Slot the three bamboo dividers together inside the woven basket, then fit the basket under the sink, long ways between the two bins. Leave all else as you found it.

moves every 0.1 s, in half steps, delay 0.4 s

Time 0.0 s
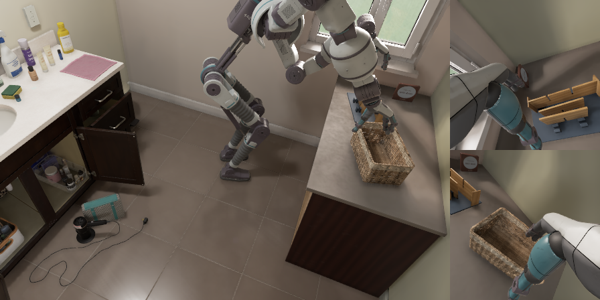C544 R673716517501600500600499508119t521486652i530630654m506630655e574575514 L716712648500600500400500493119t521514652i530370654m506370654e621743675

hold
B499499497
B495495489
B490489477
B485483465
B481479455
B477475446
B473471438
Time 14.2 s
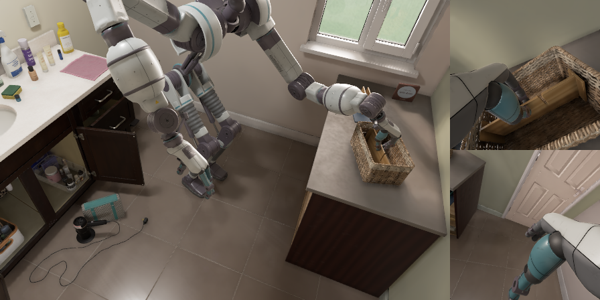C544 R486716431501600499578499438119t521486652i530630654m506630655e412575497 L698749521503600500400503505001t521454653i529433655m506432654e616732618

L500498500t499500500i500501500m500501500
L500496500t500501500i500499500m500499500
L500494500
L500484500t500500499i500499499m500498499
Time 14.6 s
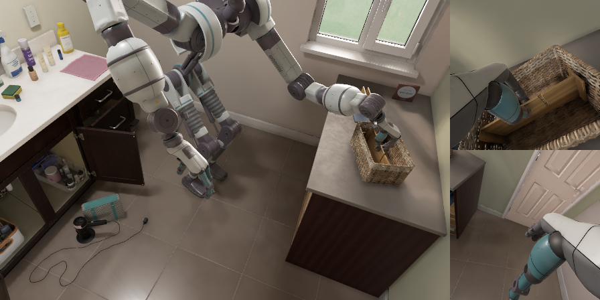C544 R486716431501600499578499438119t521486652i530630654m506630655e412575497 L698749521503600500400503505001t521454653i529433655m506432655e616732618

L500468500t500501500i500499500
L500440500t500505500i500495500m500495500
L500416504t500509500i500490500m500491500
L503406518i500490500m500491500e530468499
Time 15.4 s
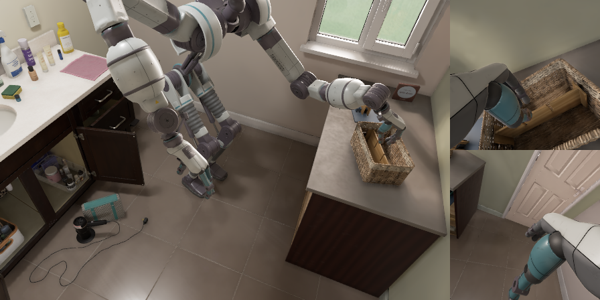C544 R486716431501600499578499438119t521486652i530630654m506630655e412575497 L698732522503600500400503505021t521463653i529422655m505422654e620727617

L525504613500502502500
L525502611e508512588
L525502609502502502500e508508588
L525502611e502508586
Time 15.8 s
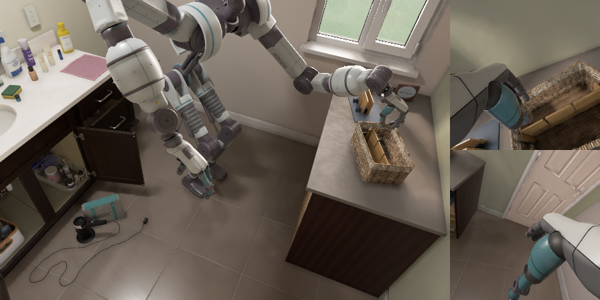C544 R486716431501600499578499438119t521486652i530630654m506630655e412575496 L702724538503600500400503507024t521464653i529420655m505420654e623726625

L523504611500502502500e498508586
L523500611
L523500611500502502500
L525502611
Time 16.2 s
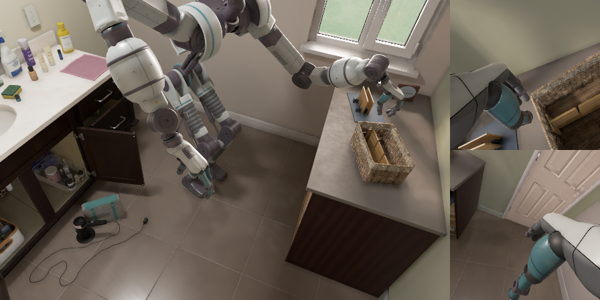C544 R486716431501600499578499438119t521486652i530630654m506630655e411575497 L708725565502600500400502508024t521464653i529420655m505420654e624730649

L525502611502502502500
L525502611
L525502611
L523502611500502500500
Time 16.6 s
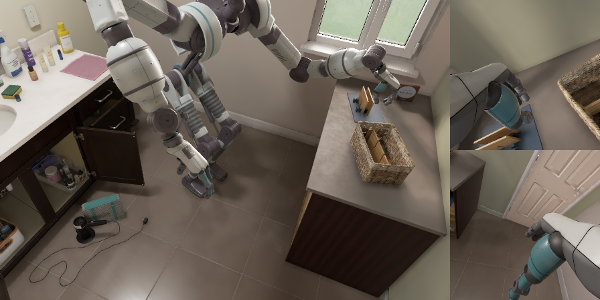C544 R486716431501600499578499438119t521486652i530630654m506630655e412575497 L712725589501600500400502510024t521464653i529420655m505420654e623731667

L523504609
L521514601500502502500
L518526587
L513530555
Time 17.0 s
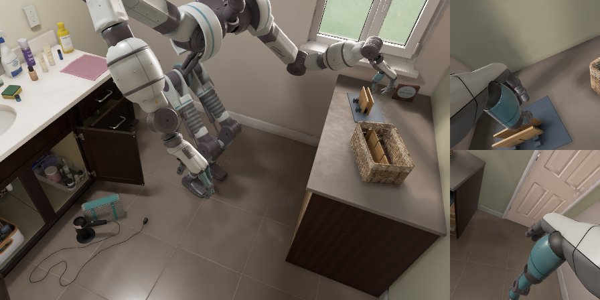C544 R486716431501600499578499438119t521486652i530630654m506630655e412575497 L717726613501600500401501511024t521464653i529420655m505420654e619730683

L507528524
L502518506
hold
hold
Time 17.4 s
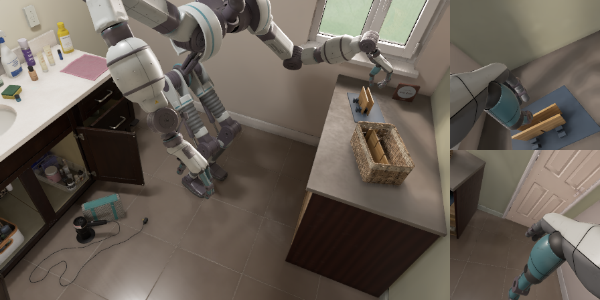C544 R486716431501600499578499438119t521486652i530630654m506630655e412575497 L721729630500600500401500512024t521464653i529420655m505420654e616730693

hold
L500510500i501501499
L502522500t501496499i501504499m500501500
L504540500t500499500i500502500
L504552500t500498500i499500500
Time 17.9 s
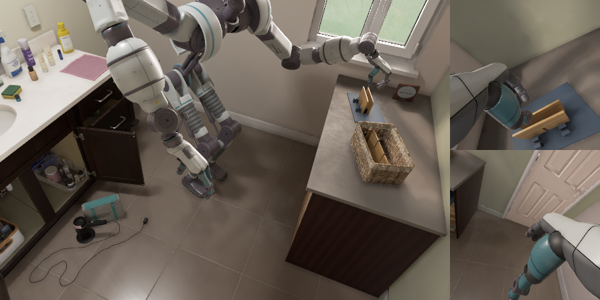C544 R486716431501600499578499438119t521486652i530630654m506630655e412575497 L721732631500600500401500512024t521464653i529420655m505420654e614731695

L502558500t501494499i500503499m500502499
L500554500t500501500i500501500m500501500
L498542500t500499501i500502501m500504501
L498528500t500501500i500499500m500499500
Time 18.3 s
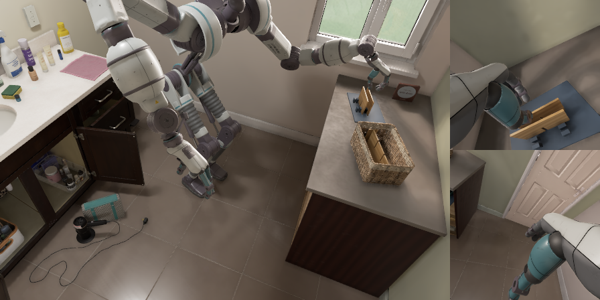C544 R486716431501600499578499438119t521486652i530630654m506630655e412575497 L722738631500600500401500512021t521463653i530422654m505421654e611733695

L498514500t500493499i500503499m500502500
Lt500499500i500501500
L500500500m500501500
Lt500496499i500503499m500502499
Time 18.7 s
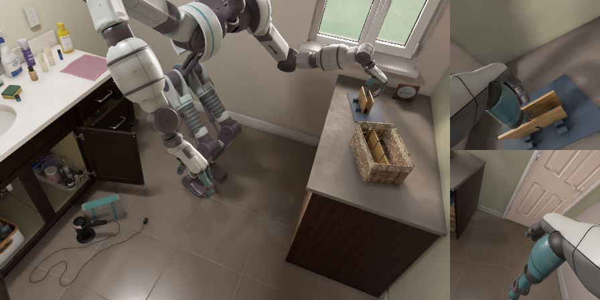C544 R486716431501600499578499438119t521486652i530630654m506630655e412575497 L722748631500600500401500512018t522461653i530424655m505423655e608736695

Lt500499500i500501500m500503500
Lt500497501i500503501m500504501
Li500502501m500504501
Lt500497500i500505500m500505500
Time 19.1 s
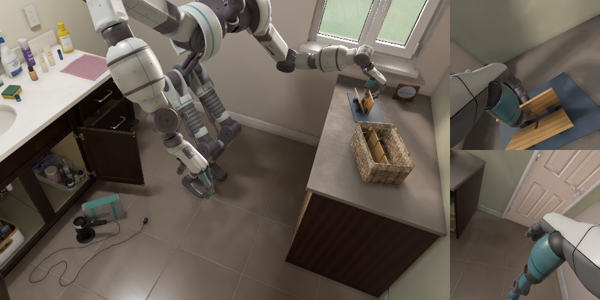C544 R486716431501600499578499438119t521486652i530630654m506630655e412575497 L722749631500600500401500512014t522459653i530425654m505424654e607736695

Lt500495500i500506500m500506500
Lt500495500i500505500m500506500
Lt500499500i500501500m500501500
Lt500494497i500504498m501502498
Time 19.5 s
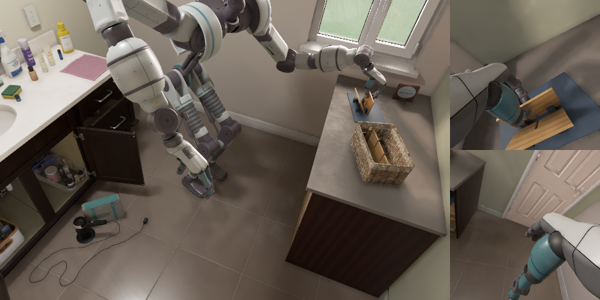C544 R486716431501600499578499438119t521486652i530630654m506630655e412575497 L722749632500600500401500512007t522456653i530428655m505429655e607736695

Lt501488495i500507497m501503497
Lt501485494i500509496m501505497
Lt501486496
Lm500505498
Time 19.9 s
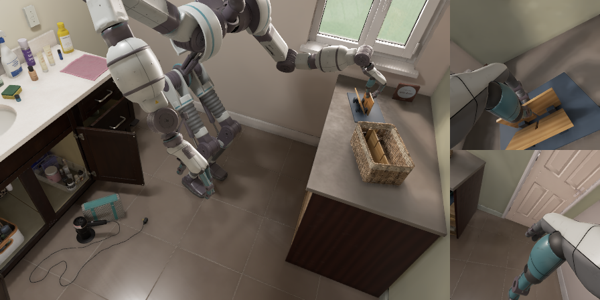C544 R486716431501600499578499438119t521486652i530630654m506630655e412575497 L722749631500600500401500512003t522455654i530431655m505432656e607736695

hold
hold
L500486500
L500470500
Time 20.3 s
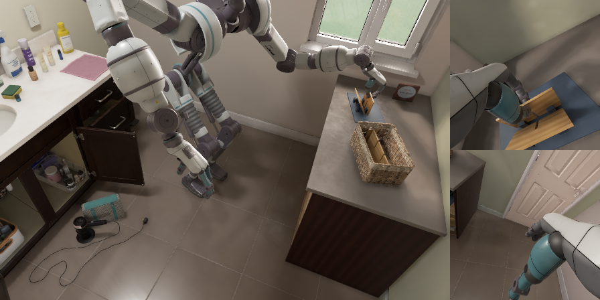C544 R486716431501600499578499438119t521486652i530630654m506630655e412575497 L722750632500600500401500512001t522453653i530432654m506432654e607736695

L500442500
L498420500
L500400500
L500392498
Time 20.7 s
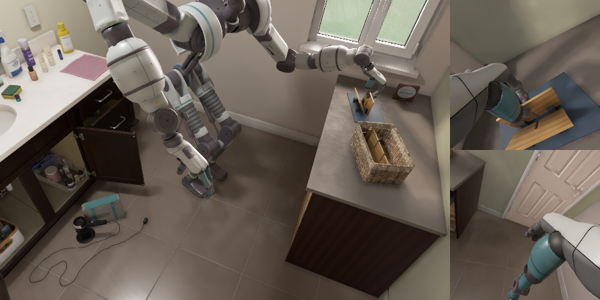C544 R486716431501600499578499438119t521486652i530630654m506630655e412575497 L722748631500600500401500512001t522453653i530432654m506431655e608735695

L497392482500506500500
L492406460500514500500
L485438429500526500500
L480470405500534502500
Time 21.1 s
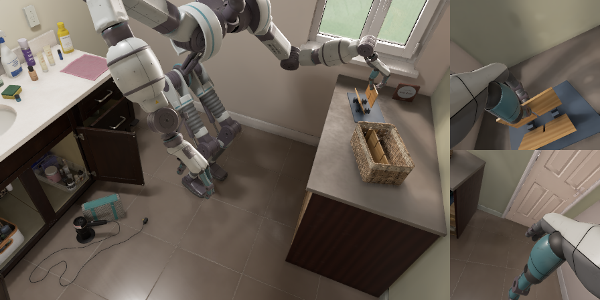C544 R486716431501600499578499438119t521486652i530630654m506630655e412575497 L722730631500600500401500512001t522453653i530432654m506432655e616729695

L479494393500538502500
L479498391500540500500
L477500389498540500500
L477500389498538500500
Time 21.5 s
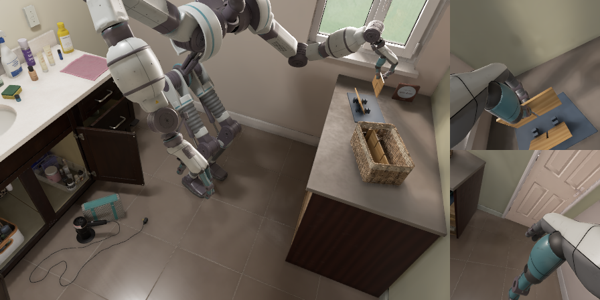C544 R486716431500600499578499438119t521486652i530630654m506630655e412575497 L719713621500600500403500525001t522453653i530432654m506432655e624723688

L479502391498538500500
L479502389498540500500
L477502389498540500500
L477502389498540500500
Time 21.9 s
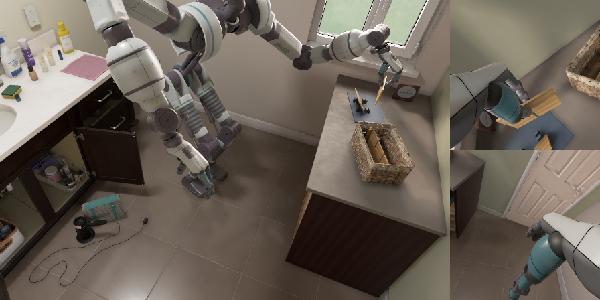C544 R486716431500600499578499438119t521486652i530630654m506630655e412575497 L715712600500600501413500549001t522453653i530432654m506432655e628722680

L477500391498538500500
L479500391498538502500
L477502391498540502500
L477502389498540500500
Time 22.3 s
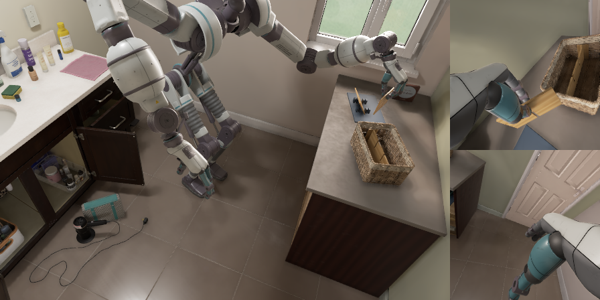C544 R486716431500600499578499438119t521486652i530630654m506630655e412575497 L710713574500600501433500574001t522453653i530432654m506432655e633720664

L477500389498538500500
L479498391500538500500
L479500393500538500500
L477500393498538500500
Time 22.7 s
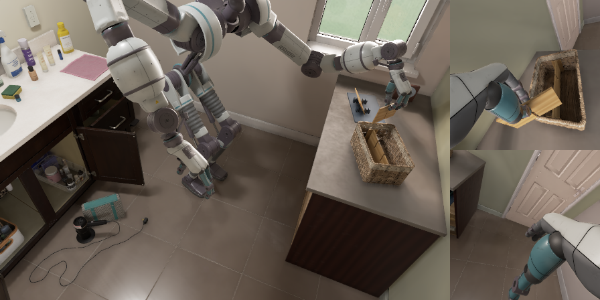C544 R486716431500600499578499438119t521486652i530630654m506630655e412575497 L705713551500600501457499590001t522453653i530432654m506432655e636715648

L479500397498536500500
L482502409498532498500t502487495
L487508437498522498500
L492512466498512500500
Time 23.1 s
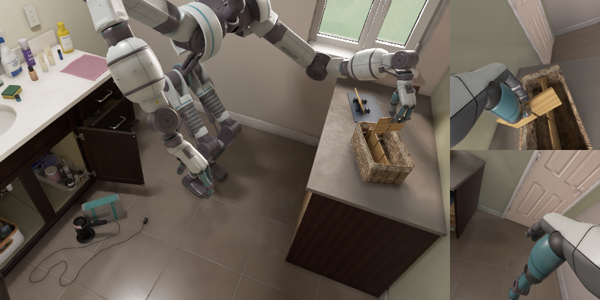C544 R486716431500600499578499438119t521486652i530630654m506630655e412575497 L702713530500600501480499598001t522453653i530432654m506432655e638710634

L499508488
L500502498498502500500
L500500500
hold
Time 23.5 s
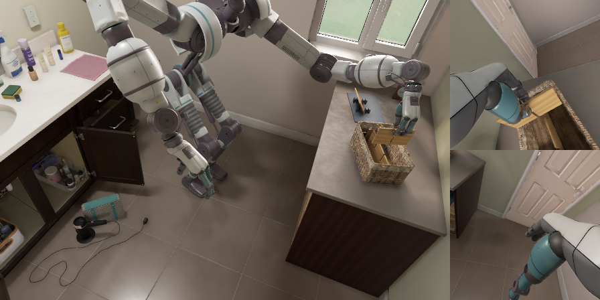C544 R486716431500600499578499438119t521486652i530630654m506630655e412575496 L697714511500600501504499600001t522453653i530432654m506432654e638702617

hold
hold
L500506504498500500500
L500516504494500498500
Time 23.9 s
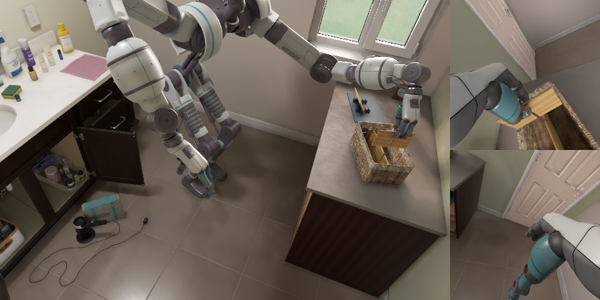C544 R486716431501600499578499438119t521486652i530630654m506630655e412575497 L697715510500600500506500600001t522453653i530432654m506432654e638702616

L500536504
L500550500498502500500
L500552500
L500544498
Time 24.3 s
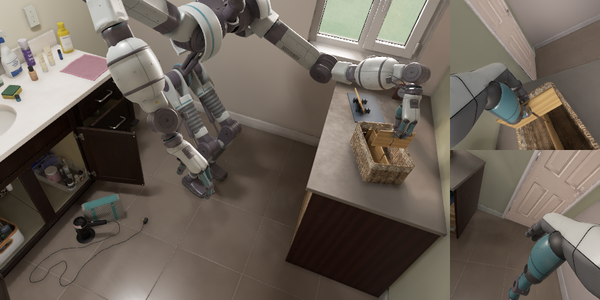C544 R486716431501600499578499438119t521486652i530630654m506630655e412575497 L697715510500600499506501600001t522453653i530432654m506432654e638702616

L500540500
L498538500
L500536500
L500538500
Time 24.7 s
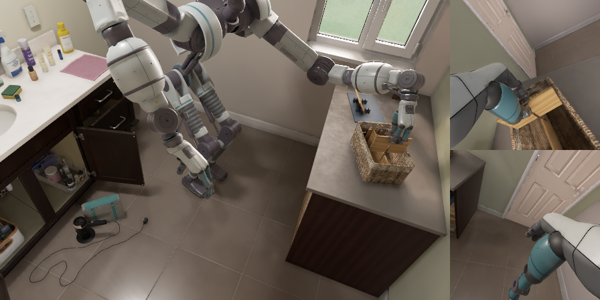C544 R486716431501600499578499438119t521486652i530630654m506630655e412575497 L697724510501600497507503600001t522453653i530432654m506432654e636707619

L500540500
L500538500
L500532502
L500524502t502490497i499506498m500504498
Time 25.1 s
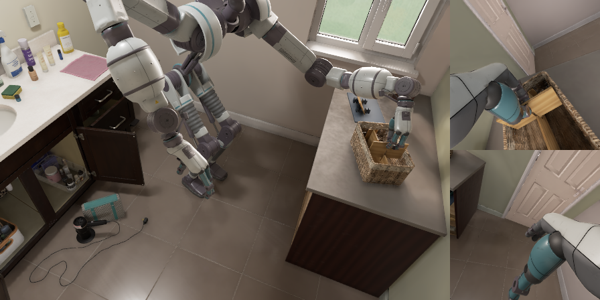C544 R486716431501600499578499438119t521486652i530630654m506630655e412575497 L697733510501600497507503600000t522453653i530432654m506432654e633711619

L502514500t500497499i500502499m500501499
Lt500501500i501500500m500499500
Li501500500
Li500499500m500499500
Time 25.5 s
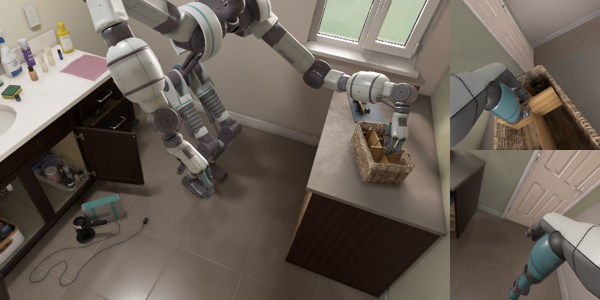C544 R486716431501600499578499438119t521486652i530630654m506630655e412575497 L697740510501600497507503600001t522453653i530432654m506432654e632714620

Lt500501500m500499500
Lt500503500i499497500m500497500
Lt500504500i500496500m500496500
Li500496500m500496500
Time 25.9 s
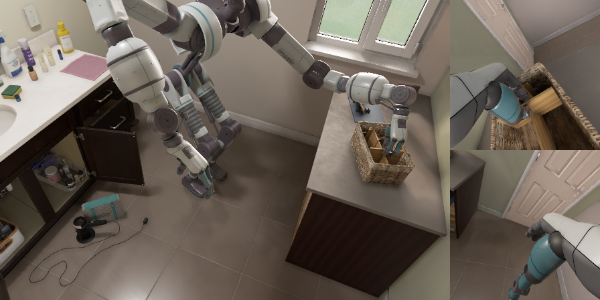C544 R486716431501600499578499438119t521486652i530630654m506630655e412575497 L697742510501600497507503600004t522455653i531431655m506430655e632714620

Lm500497500
hold
Li500499500
hold
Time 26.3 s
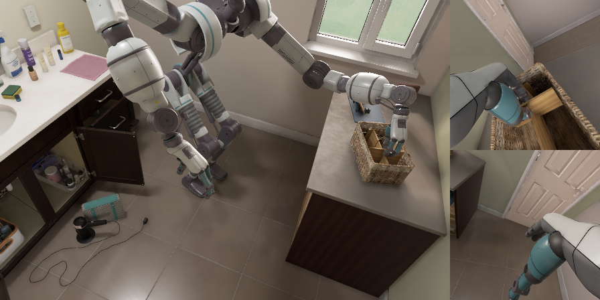C544 R486716431501600499578499438119t521486652i530630654m506630655e412575497 L697742510501600497507503600011t522458653i530427654m506427655e632714620

hold
L500486500
L500472500t499500500i500501500m500502500
L500460500502498500500t499496500i500504500m500505500
L498460500506496502500i500505500m500505500
L498470502i500505500m500505500
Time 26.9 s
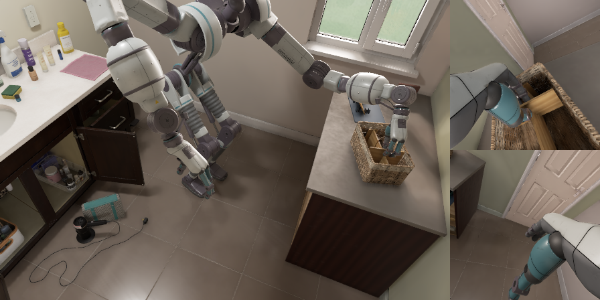C544 R486716431501600499578499438119t521486652i530630654m506630655e412575497 L697741510501600497507503600014t522459653i530425654m506425655e632713620

L498484506t500497500i500505500m500505500
L498496510502500500500t500497500i500505500m500505500
L498500508t500497501i500505500m500504500
L498512504t500496501
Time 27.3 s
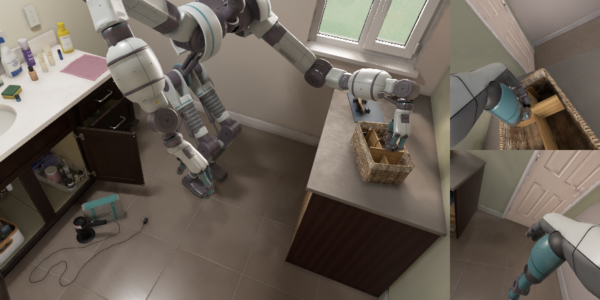C544 R486716431501600499578499438119t521486652i530630654m506630655e412575497 L697733510500600499505501600006t521455653i530429655m506429655e634711619

L500524502t500496500
L500534500t501494498i499504499m500502499
L500540500t501493497i499505498m500502499
L500542500t501491496i499507497m500503498
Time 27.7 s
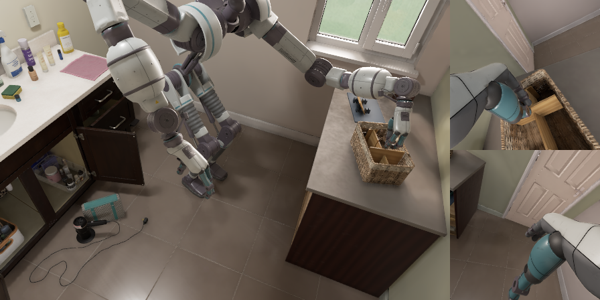C544 R486716431501600499578499438119t521486652i530630654m506630655e412575497 L697733512500600500505500600000t521452654i530435655m506435655e634711620

L500542500t501493498i500505498m500501499
L500538500t501497499i500502499m500499500
L500532500t501498499
L500532502
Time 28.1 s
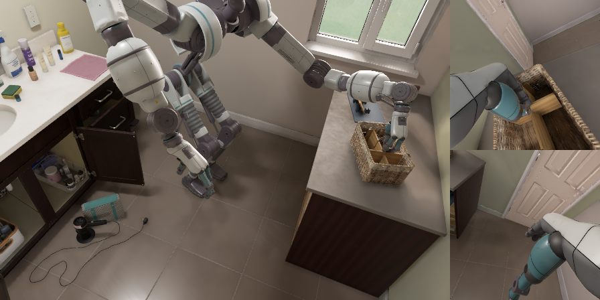C544 R486716431501600499578499438119t521486652i530630654m506630655e412575497 L697740512500600500505500600000t521450653i530436655m506437654e633713620

Lt501490497i500506498m500503499
Lt503481493i500510496m501506498
Lt503478491i500513494m501506497
L500532502i500512494
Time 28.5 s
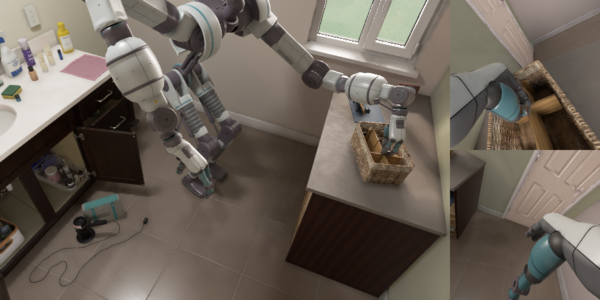C544 R486716432501600499578499438119t521486652i530630654m506630655e412575496 L696743512500600499505501600000t520450652i529437654m506436654e632714620

L500536502t502487495i500507497m500502499
L500538502t500495497i499502499m499500500
Lt500496498i499501500
Lt501488495i499506498m500502499
Lt502482492i500509496m501504498
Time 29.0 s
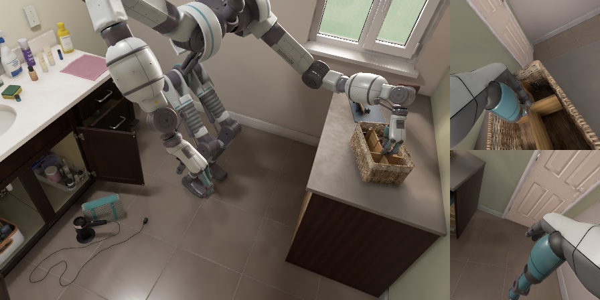C544 R486716432501600499578499438119t521486652i530630654m506630655e412575496 L697743511500600499505501600000t521448652i532438653m506439653e632714620

Li500508496
L500536504t501486494i500505498m500503499
L500526504t500494497i499500500m500501500
L500508504t499501500i499495502m500498501
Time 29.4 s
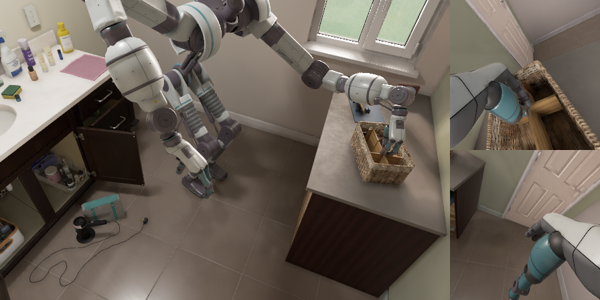C544 R486716432501600499578499438119t521486652i530630654m506630655e412575496 L696743511500600499505501600000t520449651i531439653m506439653e632714620

L500476504t499504500i500493502m500497501
L500440504
L499408516498496498500t499502500i500499501
L496406534496488496500t500496500i499503500m500501500
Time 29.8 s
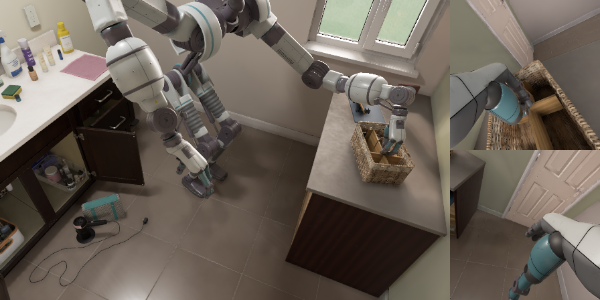C544 R486716432501600499578499438119t521486652i530630654m506630655e412575496 L697744511500600499505501600000t520449651i532439653m506439653e632714620

L497436564492478494500t500500501i499500500m500496500
L496474590488472491500t501509502i499490501m500488501
L495500604488468491500t501516502i499483502m500488500
L495504606486466491500t501514501i499485500m500487500
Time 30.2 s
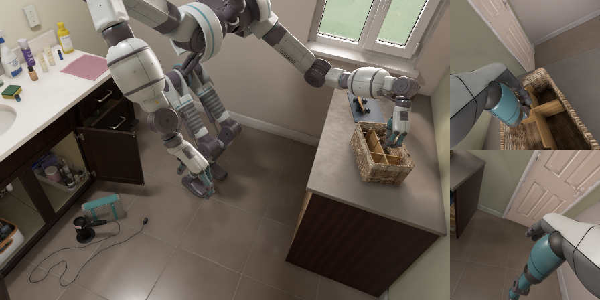C544 R486716431501600499578499438119t521486652i530630654m506630655e412575497 L696728515502600499501501600000t519451651i532434655m506437654e634712624

L495504604488466489500i499493499
L493504604488466489500e453554600
L493504602488466489500e448550594
L493506602488466491500t500500501e444546591
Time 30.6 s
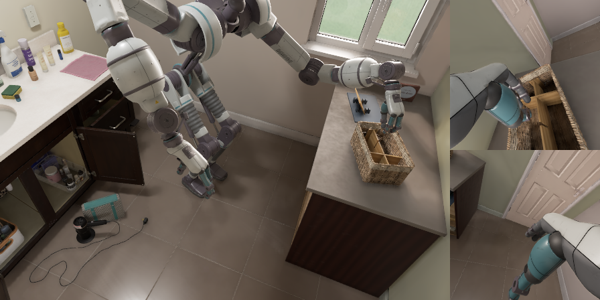C544 R486716431501600499578499438119t521486652i530630654m506630655e412575497 L696724532509599492482509598018t520462653i531422656m506425654e631721640

L495504604488466489500e440540587
L495504602488466489500t501498501i500501500e434540581
L495506602488466489500e431538573
L493506602488466489500t501499500e425538565
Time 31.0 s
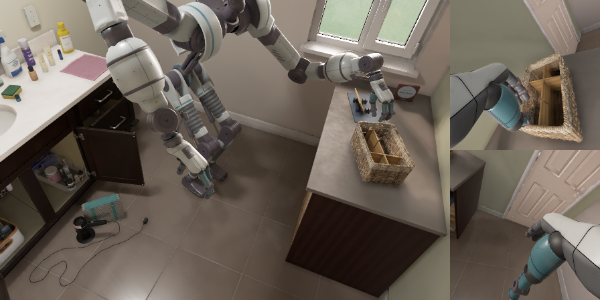C544 R486716431501600499578499438119t521486652i530630654m506630655e412575497 L695724556520597486457522587028t521467653i530418655m506419654e619735667

L493506602488466489500e421538554
L495506602490466490500e418536544
L495506600490466490500e414536536
L495506600488466489500e413536526
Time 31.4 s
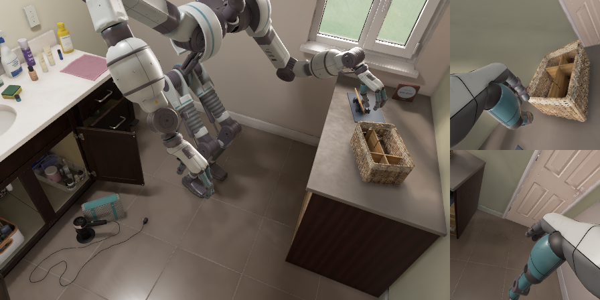C544 R486716431501600499578499438119t521486652i530630654m506630655e411575497 L694725578532593483439534572026t521465654i530419655m506419654e604744683

L495508600488466489500e409536518
L495506602488464489500
L495506602490464490500
L495508600490466490500
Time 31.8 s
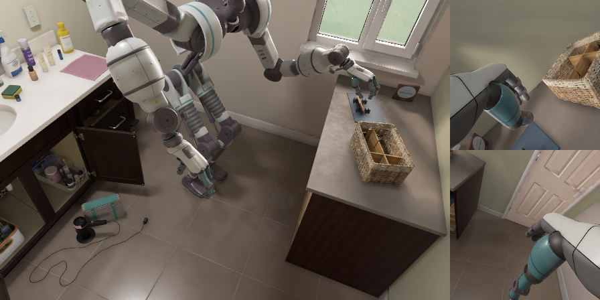C544 R486716431501600499578499438119t521486652i530630654m506630655e411575496 L693725597541589483428543554026t522465654i530419655m506419654e590749690

L497516598490466490500
L502532592490466490500
L511554565492476492500
L516572535496486496500
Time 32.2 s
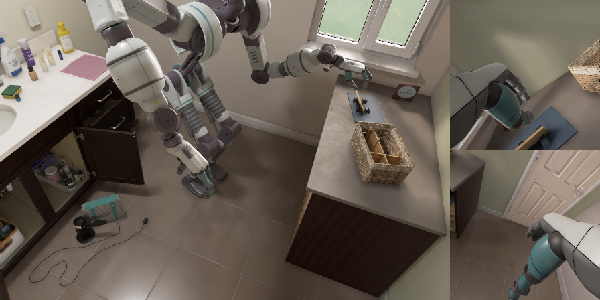C544 R486716431501600499578499438119t521486652i530630654m506630655e411575496 L693725621553584487421554528026t522465654i530419655m506419654e567758692

L517564515
L512542505
L504520500500498500500
hold
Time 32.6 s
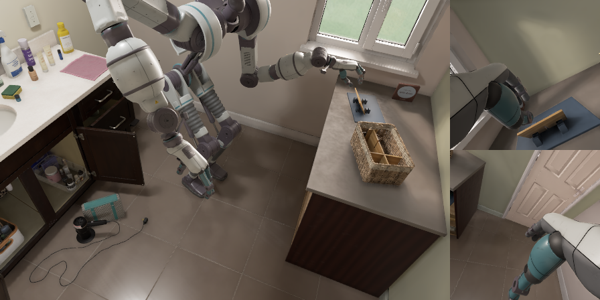C544 R486716431501600499578499438119t521486652i530630654m506630655e411575496 L694735635559580492420560511026t522465654i530419655m506419654e551762687

L500500498
hold
hold
hold
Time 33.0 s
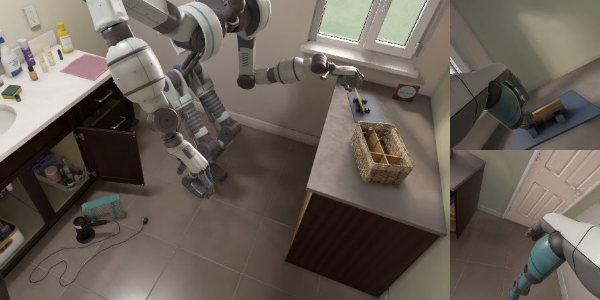C544 R486716431501600499578499438119t521486652i530630654m506630655e412575496 L696741636559580492420560510026t522465654i530419655m506419654e549763686

L506506500t500499500i500501500
L512516499
L522528495
L530538495
L532544495
